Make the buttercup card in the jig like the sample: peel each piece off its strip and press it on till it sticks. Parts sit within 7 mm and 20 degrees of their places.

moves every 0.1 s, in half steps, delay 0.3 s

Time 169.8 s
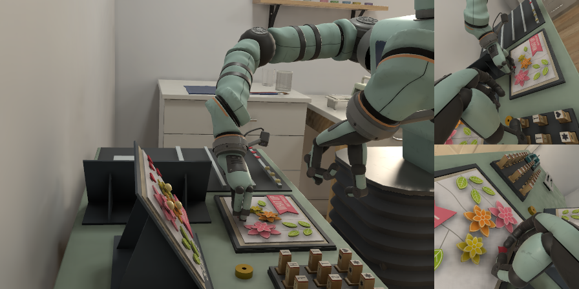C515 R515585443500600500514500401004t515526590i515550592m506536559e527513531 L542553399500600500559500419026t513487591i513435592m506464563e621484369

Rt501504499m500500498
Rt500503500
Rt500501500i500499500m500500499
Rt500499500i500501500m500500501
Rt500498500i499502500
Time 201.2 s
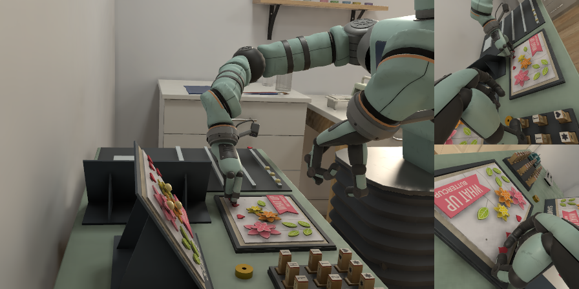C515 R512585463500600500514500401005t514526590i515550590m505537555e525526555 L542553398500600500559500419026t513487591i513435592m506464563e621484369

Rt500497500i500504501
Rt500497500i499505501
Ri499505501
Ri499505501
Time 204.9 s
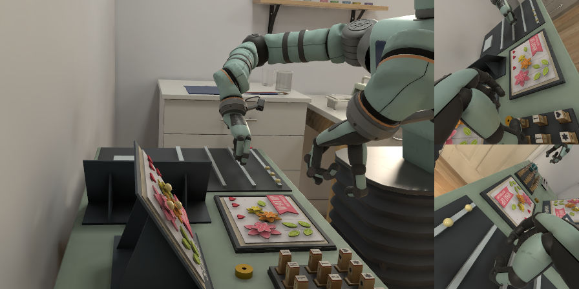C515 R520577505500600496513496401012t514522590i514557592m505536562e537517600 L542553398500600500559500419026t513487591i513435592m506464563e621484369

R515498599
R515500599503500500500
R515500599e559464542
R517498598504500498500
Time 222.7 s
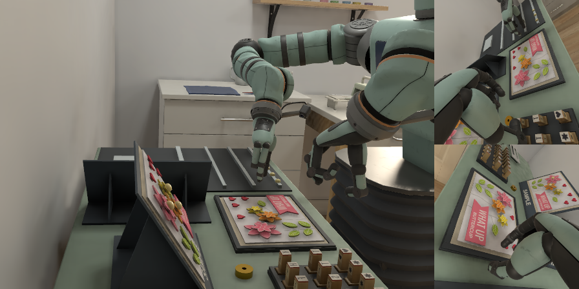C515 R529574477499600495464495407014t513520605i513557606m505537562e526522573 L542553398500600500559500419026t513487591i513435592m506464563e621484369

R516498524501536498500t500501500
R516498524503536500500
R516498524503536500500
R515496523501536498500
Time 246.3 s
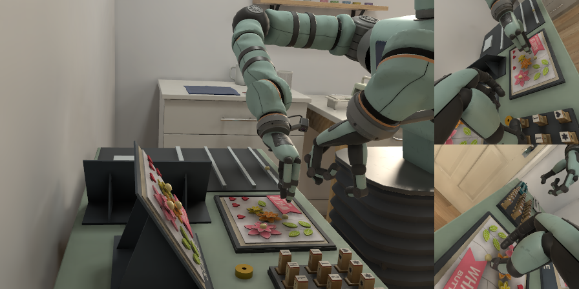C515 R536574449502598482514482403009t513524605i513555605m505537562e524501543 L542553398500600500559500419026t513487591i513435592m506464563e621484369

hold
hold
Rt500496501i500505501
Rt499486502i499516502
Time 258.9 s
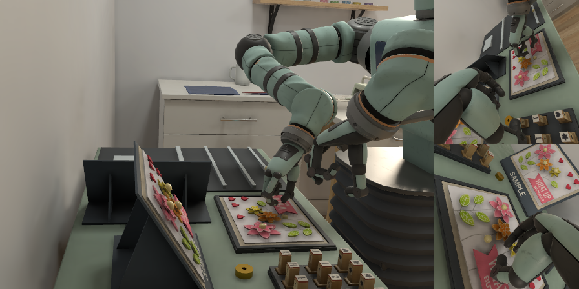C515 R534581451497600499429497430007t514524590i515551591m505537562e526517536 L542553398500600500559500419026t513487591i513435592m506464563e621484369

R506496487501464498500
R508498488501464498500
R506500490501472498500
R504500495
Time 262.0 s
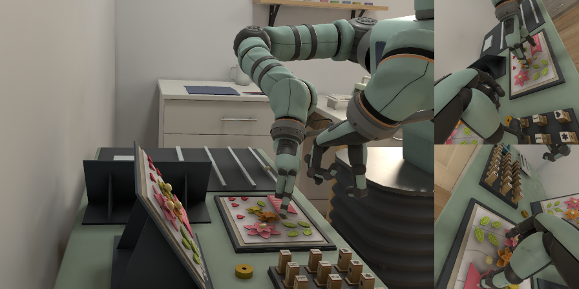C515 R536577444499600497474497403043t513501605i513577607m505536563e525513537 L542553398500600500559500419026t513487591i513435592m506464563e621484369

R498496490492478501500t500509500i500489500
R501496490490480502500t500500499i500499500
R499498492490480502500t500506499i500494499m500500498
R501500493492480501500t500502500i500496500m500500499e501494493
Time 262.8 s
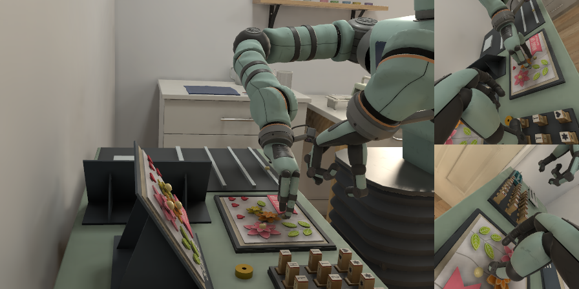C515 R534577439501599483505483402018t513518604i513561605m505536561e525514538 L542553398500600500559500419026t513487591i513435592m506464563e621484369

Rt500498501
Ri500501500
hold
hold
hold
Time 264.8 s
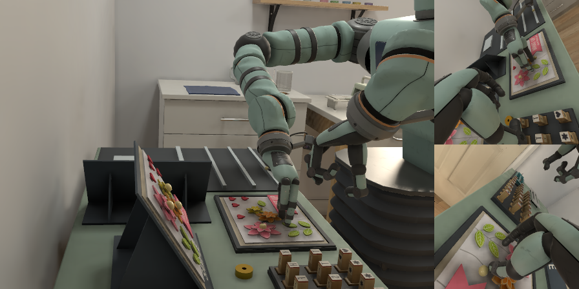C515 R535580439501598482506482402017t513519605i513561605m505536562e525516537 L542553398500600500559500419026t513487591i513435592m506464563e621484369

R507496511t501496500
R507496511t501495501
R505498510t502494502
Rt503493502
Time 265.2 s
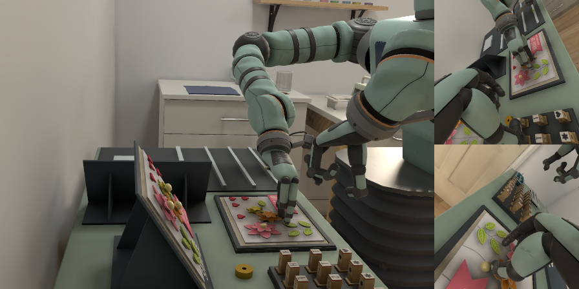C515 R535580440501598482506482402015t511521603i513561605m505536562e525516539 L542553398500600500559500419026t513487591i513435592m506464563e621484369

R505498507t504491502
Rt504490502
Rt505489502
R505500504t505488502
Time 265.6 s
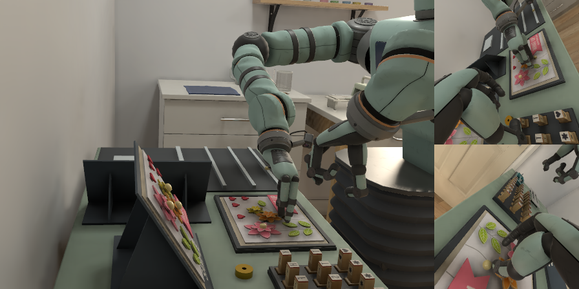C515 R535580441501598482506482402013t510523603i513561605m505536562e525516540 L542553398500600500559500419026t513487591i513435592m506464563e622484369

R504500501t506487502
R503498497t506486501
R501498496t507486501
R502500494t507487501
R502498494
R504498495
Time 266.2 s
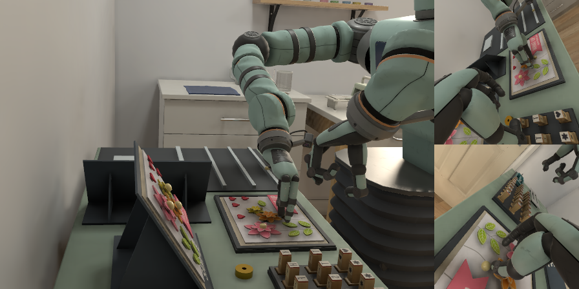C515 R535580440501598482506482402016t511520604i513561605m505536562e525516540 L542553398500600500559500419026t513487591i513435592m506464563e622484369

R505494497
R506490500t506495500
R504484501t502501500
R503482503t497507499
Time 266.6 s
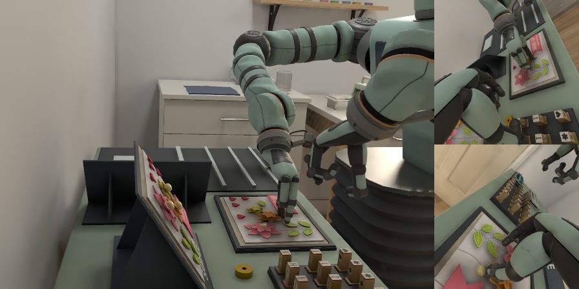C515 R534580439501598482506482402022t513514605i513561605m505536562e525516538 L542553398500600500559500419026t513487591i513435592m506464563e621484369

Rt495508499
hold
Rt498503500
hold
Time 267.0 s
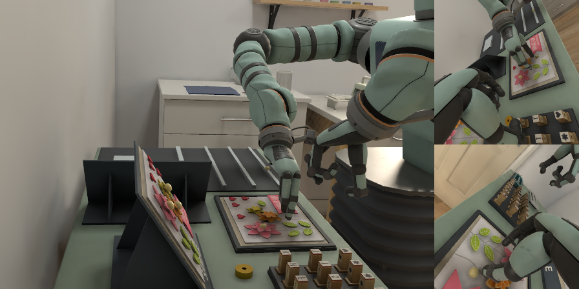C515 R535577438501598482506482402024t516512605i513561605m505536562e525514538 L542553398500600500559500419026t513487591i513435592m506464563e622484369

Rt500501500
Rt500498501i500504501
Rt500490501i500510501
Rt500481501i500521500
Rt500479499i500521498
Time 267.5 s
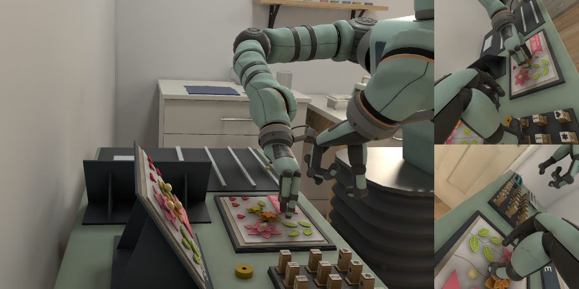C515 R535577438501598482506482402019t513517604i513561605m505536562e525514538 L542553398500600500559500419026t513487591i513435592m506464563e622484369

Rt500484498
Rt500489498
Rt500493498
hold
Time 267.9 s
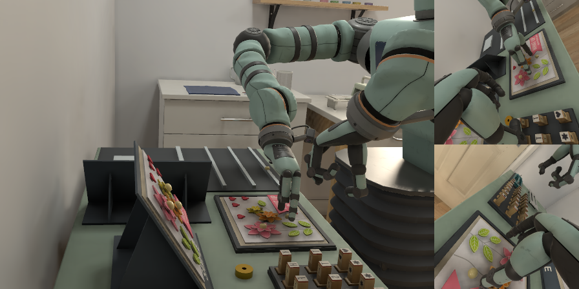C515 R535577438501598482506482402049t513498605i513582605m505536562e525514538 L542553398500600500559500419026t513487591i513435592m506464563e621484369

Rt500505501i500497501
R503498505502502501500t500509499i500489494
R505498507503504500500t500513495i500484488
R505500507503506500500t500513488i500488487
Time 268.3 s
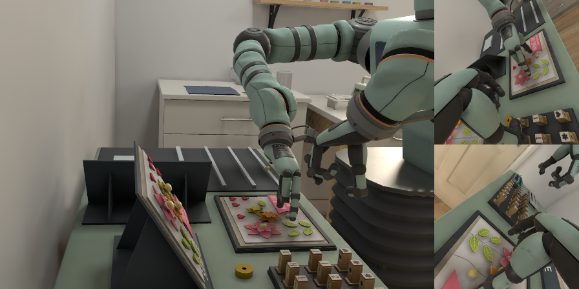C515 R535577438501598482506482402059t513490603i513586604m505536562e525514538 L542553398500600500559500419026t513487591i513435592m506464563e621484369

R505500507504506501500t500511488i501491492
R506500508504506501500t500510491i501490497
R506500508504506498500t501510496i501490499
R504500508504504498500t501509499i501488500
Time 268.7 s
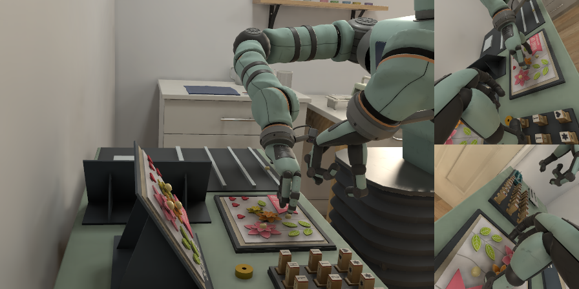C515 R535578439500599485502485401034t513506597i513569593m505536562e525514538 L542553398500600500559500419026t513487591i513435592m506464563e621484369

R504500508504504501500t502511499i501495500
R506500508504506501500t501508500i501495500
R506500508503506500500i500497500
R506500508503506500500t500503500i500499500
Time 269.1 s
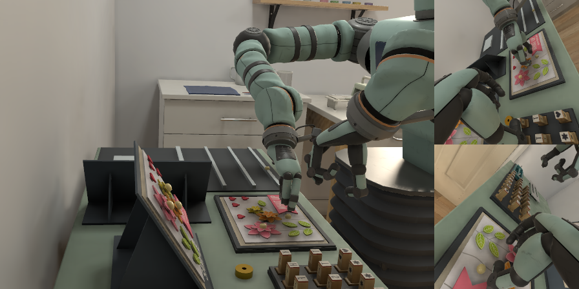C515 R536578441500599488499488401017t514517591i514556592m505536562e525514538 L542553398500600500559500419026t513487591i513435592m506464563e621484369

R505502507506506500500t499497499i500496499m500500499
R505502507506504500500t500498500i500499500m500500501
R505500507503504500500t500502500i500499500m500500501
R506500508503506500500t500502499i500499499m500501500
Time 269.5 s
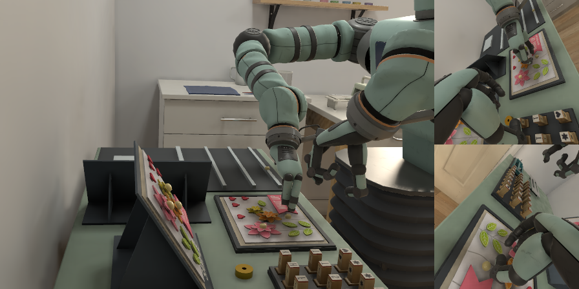C515 R537579442500600491494491401008t515524591i515554592m505536562e525514538 L542553398500600500559500419026t513487591i513435592m506464563e621484369

R505500510504506501500t500501500i500499500m500501500
R505500510504506501500
R505500507504506498500t500502499i500497499m500500499
R505502507504504498500t500501500i500501500m500499500
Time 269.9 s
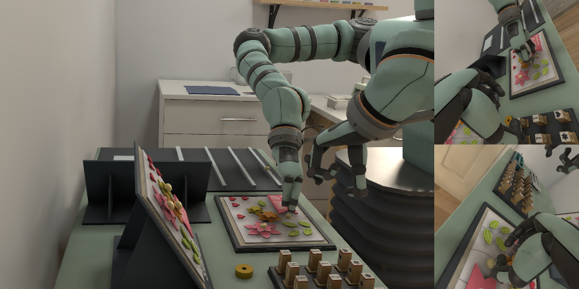C515 R537580443500600494490494401007t514525590i515552591m505537562e525514538 L542553398500600500559500419026t513487591i513435592m506464563e621484369

R505502507504504501500t500502499i500498499m500499499
R506500508504506501500t500501501i500502501m500500501
R506500508503506500500
hold
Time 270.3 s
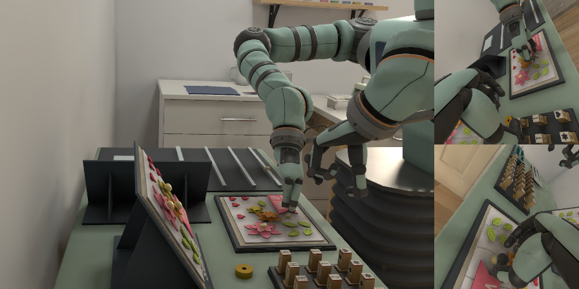C515 R538581445500600497486497401006t514525590i515551591m505537562e525514537 L542553398500600500559500419026t513487591i513435592m506464563e621484369

hold
hold
R496504505503500500500
R493510505
R496510505
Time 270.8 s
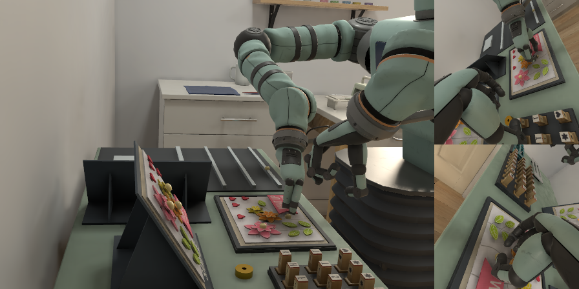C515 R539581445500600499483499401006t514526591i515552592m505537563e525514537 L542553398500600500559500419026t513487591i513435592m506464563e621484369

R500510503
R500508503
R502506501
hold
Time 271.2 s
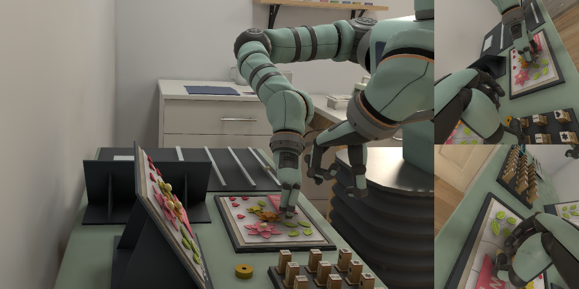C515 R537584446500600501483501401006t514526591i515552592m505537563e525515537 L542553398500600500559500419026t513487591i513435592m506464563e621484369

hold
hold
Ri500499500
Rt501503499i500497499m500500499
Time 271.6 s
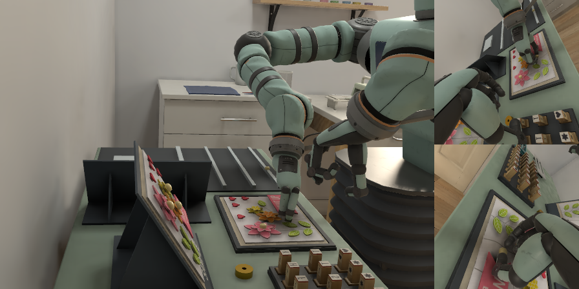C515 R537585446500600500483500401005t514527590i515552592m505537563e526516537 L542553398500600500559500419026t513487591i513435592m506464563e621484369

Rt501504498i500496498m500500497
hold
Ri500498499m500500497
Rm500500497
hold
Rt500502500m500500497
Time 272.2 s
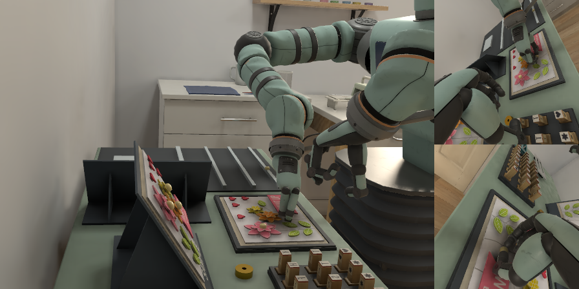C515 R537585446500600501483501401002t515529589i515550591m505537560e526516537 L542553398500600500559500419026t513487591i513435592m506464563e621484369

Ri500497500
Rt500503500m500500497
R500496503
R500492503i501497499
R500488503
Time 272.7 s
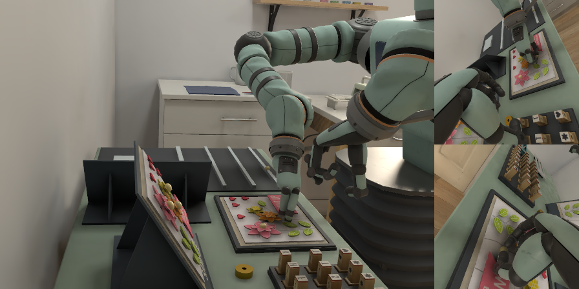C515 R537585446500600500483500401001t514529590i515549591m505537555e526516537 L542553398500600500559500419026t513487591i513435592m506464563e621484369

R503484503t501504498i501496498
R503482503m500501500
R503478503
R503480503
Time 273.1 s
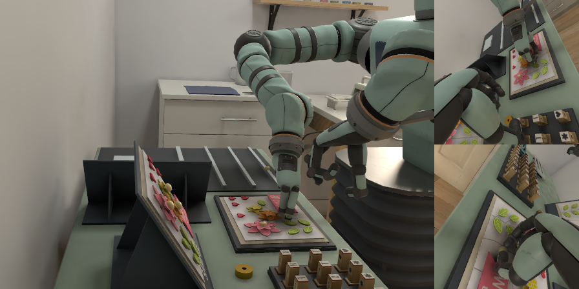C515 R537584446500600501483500401001t515530590i516550592m505537554e525515537 L542553398500600500559500419026t513487591i513435592m506464563e621484369

R502488501
hold
hold
hold
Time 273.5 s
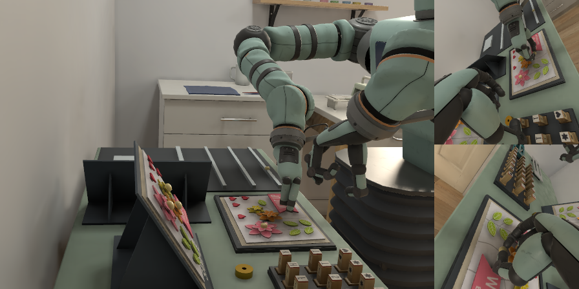C515 R537580446500600500483500401001t515530590i516549592m505538554e525513537 L542553398500600500559500419026t513487591i513435592m506464563e622484369

R491496498
R480496496e502492491
R472496492
R469496490
R472496492
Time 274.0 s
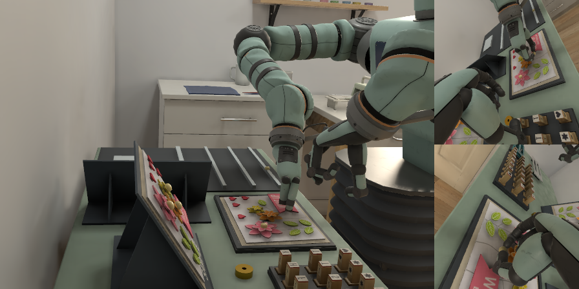C515 R536580446500600500483500401001t515530590i516549592m505538554e525512537 L542553398500600500559500419026t513487591i513435592m506464563e621484369

R478496495
R488500498
R494504500
R499506502
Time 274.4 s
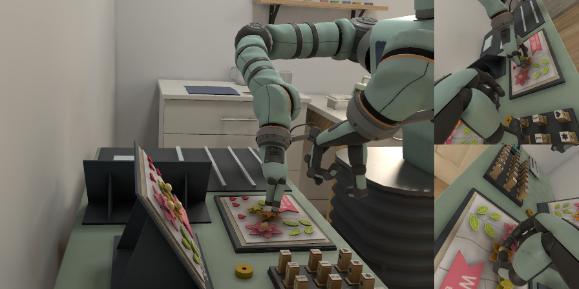C515 R530580443500600501483501401001t515530590i516549592m505538554e526511535 L542553398500600500559500419026t513487591i513435592m506464563e621484369

R502506501
R503504503
R503502503
hold
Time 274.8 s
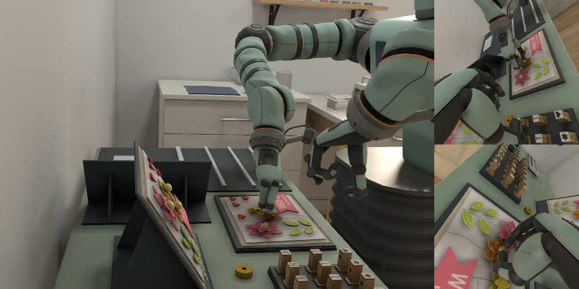C515 R528582443500600501483501401001t515530590i516549592m505538554e526512535 L542553398500600500559500419026t513487591i513435592m506464563e621484369

hold
Rt500503499i500497499
Rt500501500i500499500
Rt500499500i500501500
Rt500498500i500502500
Rt500497500i500503500
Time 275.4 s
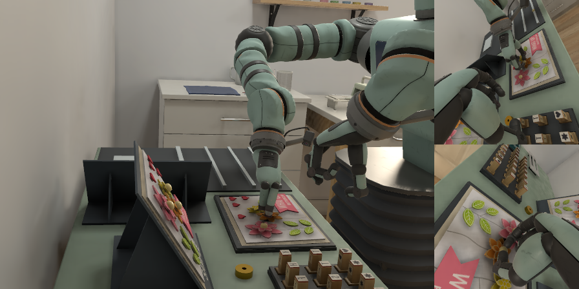C515 R528582443500600500483500401002t515529590i515549591m505538554e526513535 L542553398500600500559500419026t513487591i513435592m506464563e621484369

Rt500497500i500503501
Rt500495501i500505501
Ri499506501
hold
Rt500498500i499504501
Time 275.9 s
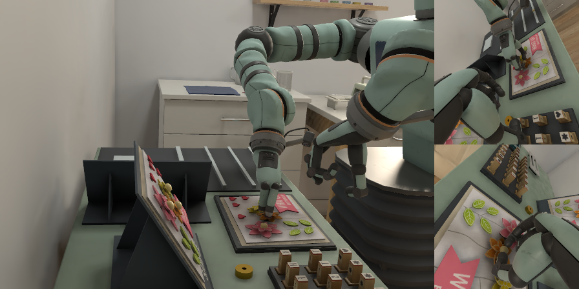C515 R528582443500600500483500401005t515527590i516551591m505538554e526513535 L542553398500600500559500419026t513487591i513435592m506464563e621484369

Rt500498500
hold
hold
Rt500501500
Rt500499500i499502501m500499508
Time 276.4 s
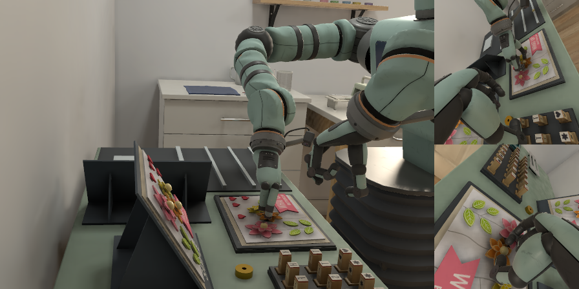C515 R528582443500600500483500401011t515523590i515556591m505538554e526513535 L542553398500600500559500419026t513487591i513435592m506464563e621484369

R502494501t500502500i500499500
R502488501t500503499i500497499m500499503
R503482503m500500497
R503476503t500499501i500500501m500500502
R500470503
R500466503
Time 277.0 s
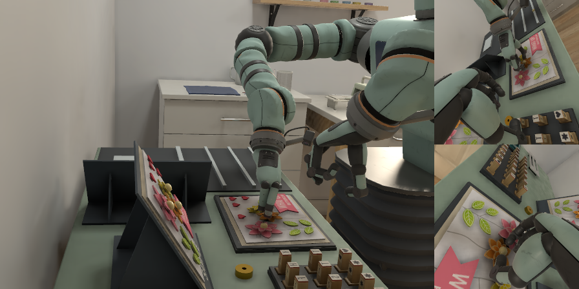C515 R528581443500600500483500401008t515525590i515555591m505536560e526512535 L542553398500600500559500419026t513487591i513435592m506464563e621484369

R503476503
hold
hold
hold
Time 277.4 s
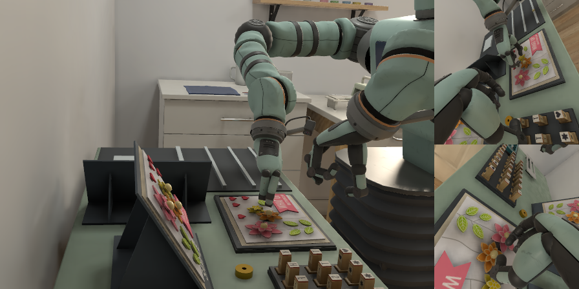C515 R528576443500600500483500401010t515524591i515555592m505536562e525508535 L542553398500600500559500419026t513487591i513435592m506464563e621484369

Rt500499501i500502502
Rt500494507i498508508
Rt500483513i497520513
Rt500476512i498526510
Rt499475506i500522503
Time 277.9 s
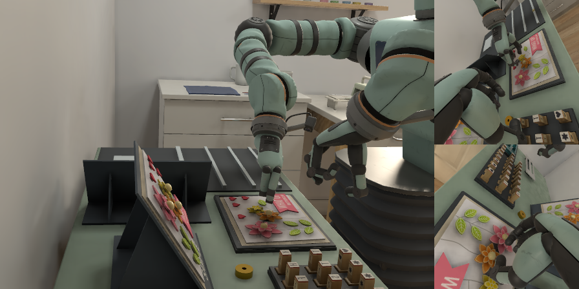C515 R528575443500600500483500401011t515523591i515557593m505536563e525508535 L542553398500600500559500419026t513487591i513435592m506464563e621484369

Rt499482500
Rt498490499
Ri501501500
hold
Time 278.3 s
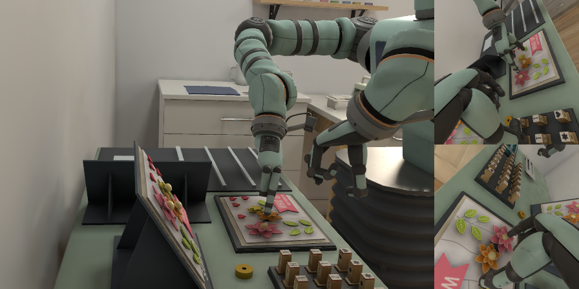C515 R528575443500600500483500401051t514497605i512584605m505536563e525508535 L542553398500600500559500419026t513487591i513435592m506464563e621484369

R500496503500508500500t500508501i500490501
R500498503500522500500i499491501
R503498503500532500500t500507501i500492501
R503498503500534500500t500505500i500494500
R500498503500534500500t500505500i500495500
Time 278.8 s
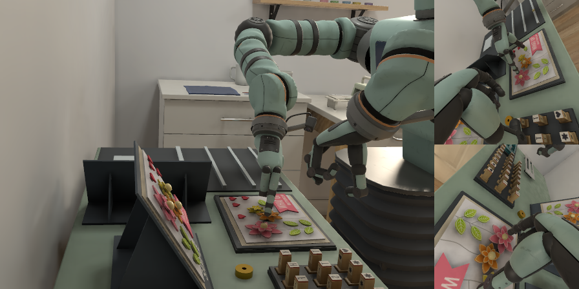C515 R528575443500600501478501402052t513494604i513581605m505536563e526507535 L542553398500600500559500419026t513487591i513435592m506464563e621484369

R500498503500534500500i500495500
R503498503499534502500t500505500i500495500e506494481
R503498503499534502500t500504500i500495500
R502498504500534500500t500504500i500495500
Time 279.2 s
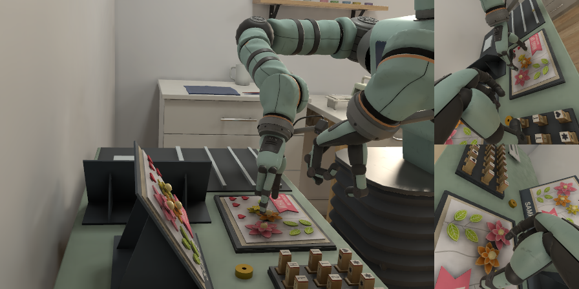C515 R528575443501600501457501410042t513500605i513574605m505536563e526507534 L542553398500600500559500419026t513487591i513435592m506464563e621484369

R500496503500534500500t500504500i500495500
R502498501500534500500t500504500i500495500
R503498503500534500500t500504500i500495500
R503498503500534500500t500504500i500495500
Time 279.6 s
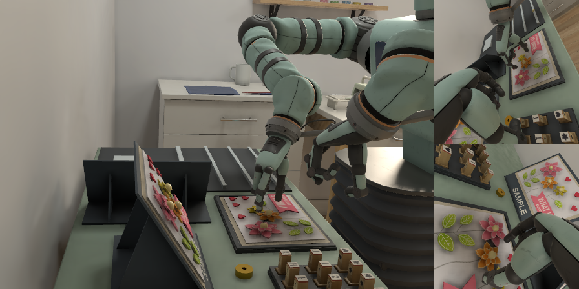C515 R528576443501600500435500424035t513505605i513568605m505536563e527506530 L542553398500600500559500419026t513487591i513435592m506464563e621484369

R500498503502534501500t500504500i500495500
R500498503502526501500t500505500i500495500
Rt500505500i500495500
Rt500505500i500495500
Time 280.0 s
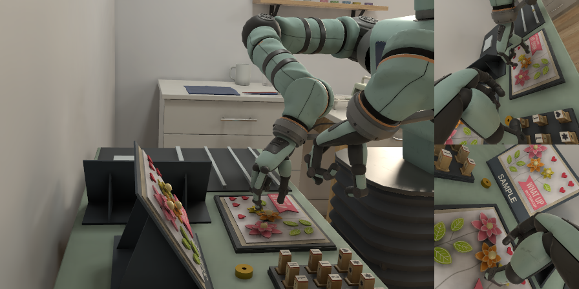C515 R528576443501600500418501443027t513510605i513562605m505536563e529506525 L542553398500600500559500419026t513487591i513435592m506464563e621484369

Rt500505500i500495500
Rt500505500i500495500
Rt500505500i500495500
Rt500505500i501494500
